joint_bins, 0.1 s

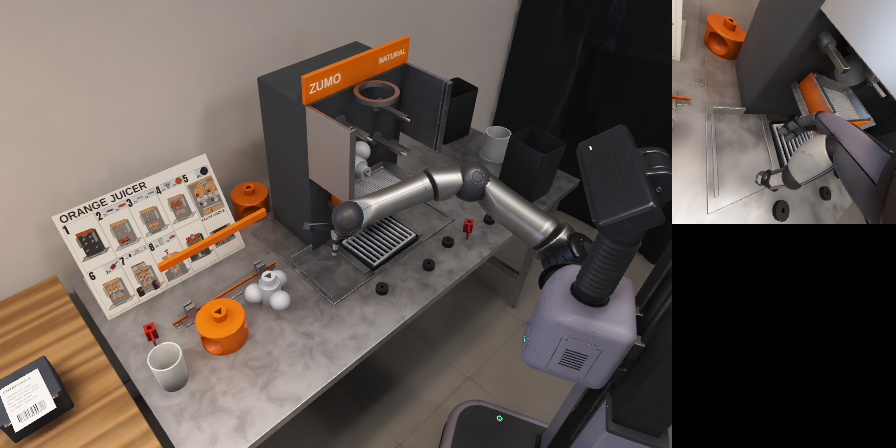R joints 118 13 57 67 92 91 -56, 612 -97 881, 13 7 -99, 25 -97 -3, 56, tips 12 5 105, 20 73 106, 5 74 106, -8 34 55. Torso joints 603. Base. Camera 267 736 1775, 28 -68 -68, -92 -38 0

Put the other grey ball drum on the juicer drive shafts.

125 123 127 118 128 130 119 178 128 128 128 128 128 128 128 128 128 128 128 128 128 128 128 128
